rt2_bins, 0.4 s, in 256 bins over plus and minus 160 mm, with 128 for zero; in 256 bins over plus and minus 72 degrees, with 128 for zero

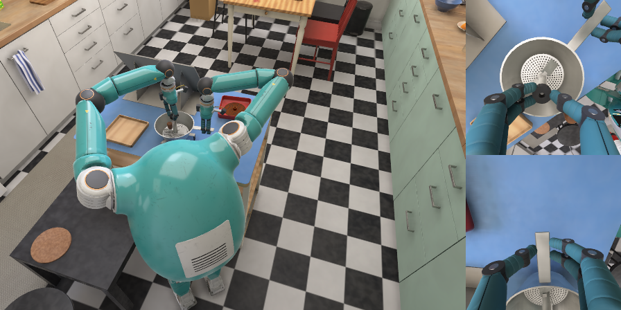R 330 -251 87, 1 1 -100, -81 58 0, 17, tips 0 -18 145, 12 16 145, -12 17 146. L 419 -125 145, -1 0 -100, -100 0 1, 19, tips 0 18 145, 12 -18 146, -12 -18 146. Base. Camera -565 132 1031, 56 -33 -76, -47 -88 3

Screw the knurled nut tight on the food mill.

0 128 128 128 128 128 128 250 128 128 128 128 128 128 128 128 128 128 129 128 128 127 49 246 128 139 135 128 119 132 128 120 133 128 128 128
